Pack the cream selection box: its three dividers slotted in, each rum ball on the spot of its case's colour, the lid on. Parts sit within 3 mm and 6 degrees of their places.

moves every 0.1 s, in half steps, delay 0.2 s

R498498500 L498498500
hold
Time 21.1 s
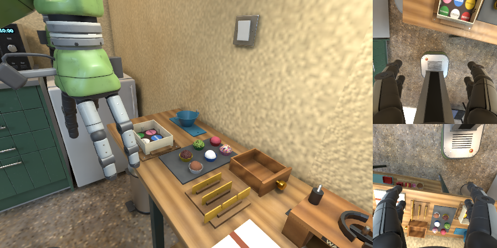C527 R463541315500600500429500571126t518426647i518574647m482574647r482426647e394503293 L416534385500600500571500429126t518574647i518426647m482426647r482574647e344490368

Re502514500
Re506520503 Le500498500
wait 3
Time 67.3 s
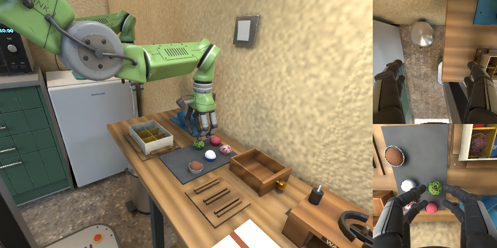C527 R512577391500600500444500583031t519476647i518523647m482524646r482477646e454507340 L437555467500600500556500417126t518574647i518426647m482426647r482574647e383497411

R500524500
R500532498
R500532498
R498526498
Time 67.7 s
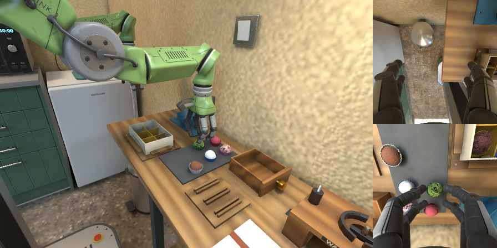C527 R512581391500600500444500583031t519476647i518523647m482523646r482477646e454508341 L436555467500600500556500417126t518574647i518426647m482426647r482574647e383497411

R498516498
R498508498
hold
hold
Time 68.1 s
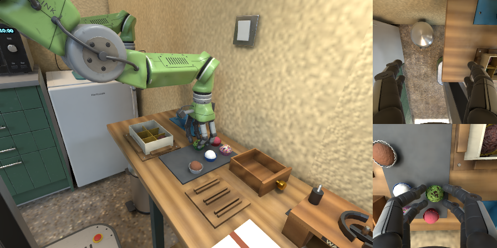C527 R512585391500600500444500583031t519476647i518523647m482523646r482477646e454508341 L437555467500600500556500417126t518574647i518426647m482426647r482574647e383497411

Rt500503500i500496500m500498500r500502500
Rt500509500i500491500m500492500r500508500
Rt500504500i500497499m500497500r500503500
Rt500504499i500494498m500494499r500506499
Rt500502500i500497500m500498500r500502500
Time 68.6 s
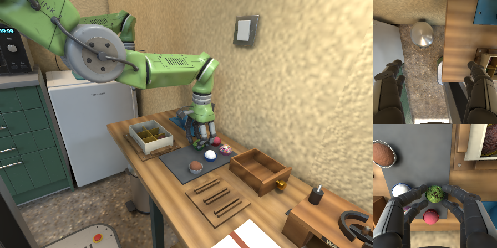C527 R512585391500600500444500583021t519482647i518519647m482519646r482480646e454508341 L437555467500600500556500417126t518574647i518426647m482426647r482574647e383497411

Rt500505500i500496500m500496500r500504500
Ri500502501m500496501r500499501
Rt500501500i500502500m500499500r500499500
Rt500503498i500494498m500496498r500505498
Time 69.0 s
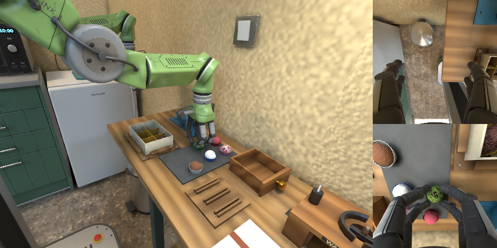C527 R512585391500600500444500583015t519485647i518516647m482517647r482483647e454508341 L437555467500600500556500417126t518574647i518426647m482426647r482574647e383497411

Rm500495497
Rm500495498r500506499
Rt500503499
hold
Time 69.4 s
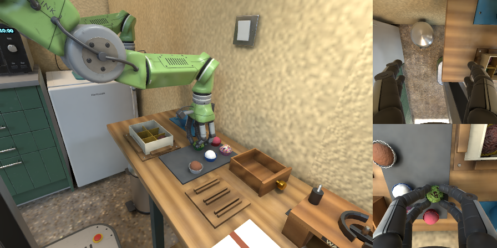C527 R512586391500600500444500583014t519486646i518516646m482516646r482483646e454508341 L437555467500600500556500417126t518574647i518426647m482426647r482574647e383497411

hold
R500480498
R496460500
R480440506
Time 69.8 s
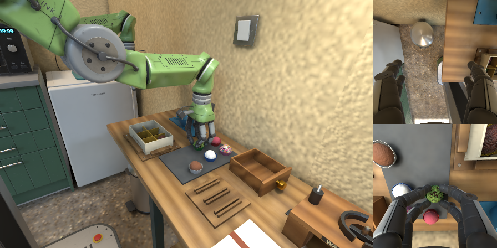C527 R512584391500600500444500583014t519486646i518516646m482516646r482483647e454508341 L437555467500600500556500417126t518574647i518426647m482426647r482574647e383497411

R459434512502500504500
R434446520503500506500
R412466526503500508500
R400484530505500508500
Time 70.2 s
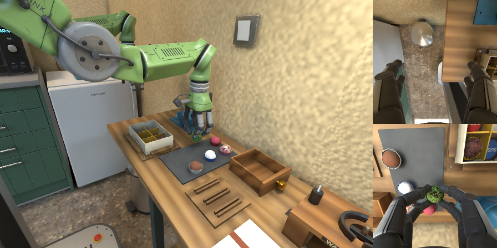C527 R507573393499600502444498583014t519486646i518516646m482516646r482483647e449507339 L437555467500600500556500417126t518574647i518426647m482426647r482574647e383497411

R398492530507500509500
R399498532507500511500
R399500532505500512500
R399502532505500510500
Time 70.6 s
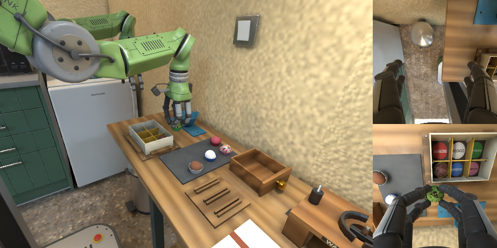C527 R486570399494600505444493583014t519486646i518516646m482516646r482483647e441508335 L436555467500600500556500417126t518574647i518426647m482426647r482574647e383497411

R400504530
R404508529502500504500e477512490 Le500498500
R414514524502500504500
R441524516
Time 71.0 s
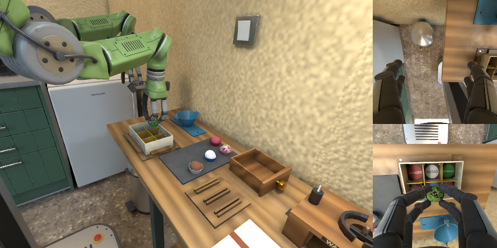C527 R466570406490599507445488583014t519486646i518516646m482516646r482483647e435509333 L437555467500600500556500417126t518574647i518426647m482426647r482574647e383497411

R473532509
R492534503
R498532498
R500524496
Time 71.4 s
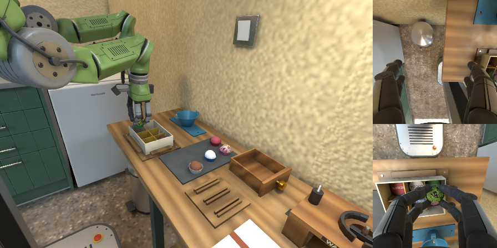C527 R455576410488599508445487583014t519486646i518516646m482516646r482483647e433511333 L436555467500600500556500417126t518574647i518426647m482426647r482574647e383496411

R500516498
R498508498t500501500i500496499m500497499r500504499
Rt500498500i500500499m500500499r500501499
Rt500496501i500502500m500502500r500499500
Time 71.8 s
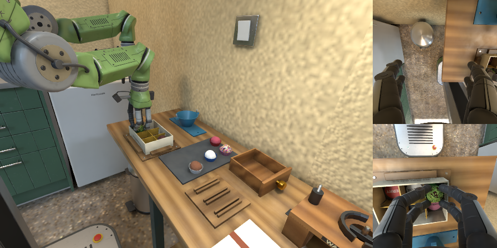C527 R455581410488599508445486583014t519486646i518516647m482516646r482483647e433512333 L437555467500600500556500417126t518574647i518426647m482426647r482574647e383496411

Ri500503500r500498500
Rt499497500
Rr500497500
hold
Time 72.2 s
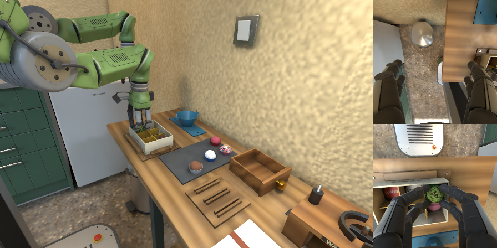C527 R455581410488599508445487582020t519482647i518518647m482517646r482483646e433512333 L436555467500600500556500417126t518574647i518426647m482426647r482574647e383496411

Rr500497501
hold
Rt500502500i500497500m500498500r500500501
R500502498t500504500i500495500m500496500r500503501
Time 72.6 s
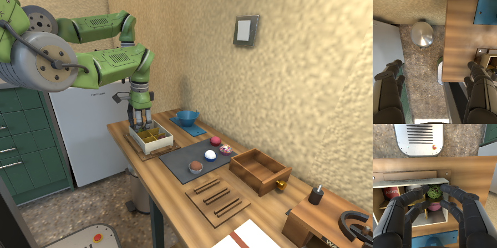C527 R455581410488599508445486582021t518481646i518519647m482518646r482483646e433512333 L436555467500600500556500417126t518574647i518426647m482426647r482574647e383496411

Ri500495500
R498504498t500504500i500496500m500496500r500504500
R498504498t500503500i500495499m500496499r500503499
Rt500503499i500495498m500495498r500505498
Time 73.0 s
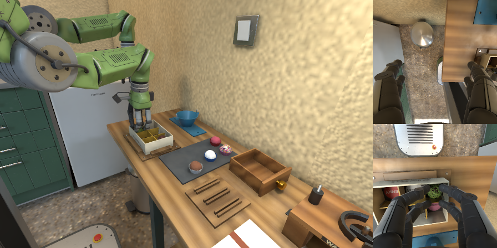C527 R455581409488599508445487582014t518485646i518514647m482514646r482485647e433512333 L436555467500600500556500417126t518574647i518426647m482426647r482574647e383496411

R500500498t500501500i500499500m500500501r500501500
Rt500502499i500497499m500498499r500503499
Rt500500501i500500501m500501501r500499501
Rt500503501i500497501m500496501r500503501
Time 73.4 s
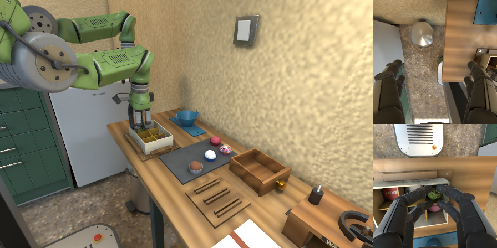C527 R455582409488599508445486582007t518488646i518511646m482511646r482489646e433512333 L436555467500600500556500417126t518574647i518426647m482426647r482574647e383496411

R498500500i500497501m500497501
Rt500505500i500496500m500496500r500504500
Rt500505500i500495500m500495500r500505500
Rt500505500r500505500
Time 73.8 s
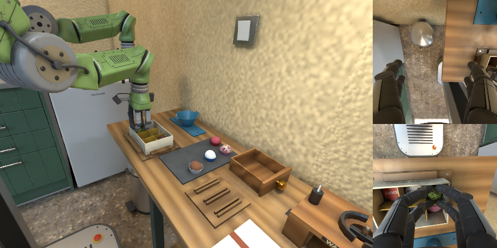C527 R455582410488599508445486582002t518491647i518508647m482509647r482491647e433512333 L436555467500600500556500417126t518574647i518426647m482426647r482574647e383496411

Rt500504498i500494498m500494498r500505498
R500498498t500505498i500492497m500493497r500506498
R500496498m500493497r500507497
R500492498
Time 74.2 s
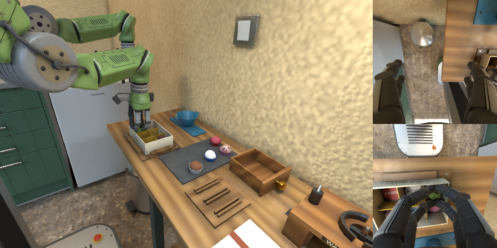C527 R455582410488599508445486582000t518494647i518506647m482506647r482493647e433512333 L436555467500600500556500417126t518574647i518426647m482426647r482574647e383496411

R500488498
R498486498
R498490498
hold
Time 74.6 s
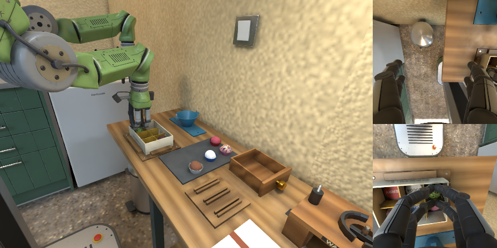C527 R455580410488599508445486582000t518494647i518506647m482506647r482494647e433511333 L436555467500600500556500417126t518574647i518426647m482426647r482574647e383496411

hold
R502480498
R506460497r500506498
R529446493500500498500t500500499i500499499m500499499r500500499
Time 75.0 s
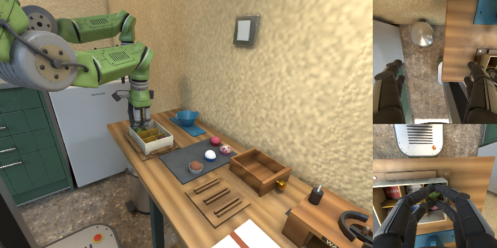C527 R455578410488599508445486582000t518494647i518506647m482506647r482494647e433511333 L436555467500600500556500417126t518574647i518426647m482426647r482574647e383496411

R557446489498500496500t500489500i500510500m500510500r500490500
R583458484496500496500t500483500i500517500m500517500r500483500
R599476483496500496500i500517500m500517500
R605488482495500494500i500511500m500511500
